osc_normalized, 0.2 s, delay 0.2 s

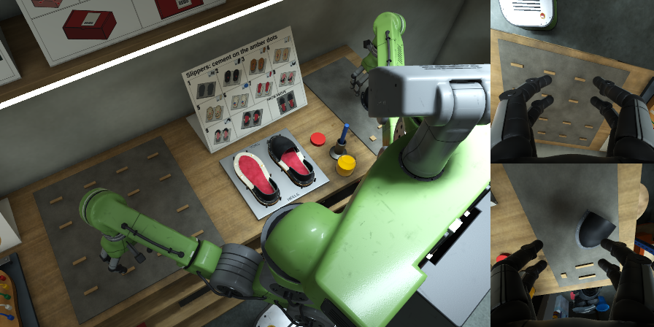R 422 -578 119, -1 1 -100, -39 -92 -1, 88, tips 19 -52 146, 18 52 147, -18 51 147, -18 -52 147. L 436 391 184, 0 0 -100, 0 100 0, 62, tips 19 39 147, 18 -39 147, -18 -39 146, -18 39 147. Base. Camera -42 431 1192, 40 -37 -84, -68 -74 0

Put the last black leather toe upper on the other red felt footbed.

[-0.021, -0.149, -0.095, 0.001, 0.002, -0.337, -0.41, 0.000, 0.000, 0.000, 0.000, 0.000, 0.000, 0.000, 0.000, 0.000, 0.000, 0.000, 0.000, 0.000, 0.000, 0.000, 0.000, 0.000, 0.000, 0.01, 0.000, 0.000, 0.000, 0.000, 0.000, 0.000, 0.000, 0.000, 0.000, 0.000, 0.000, 0.000, 0.000, 0.000, 0.000]
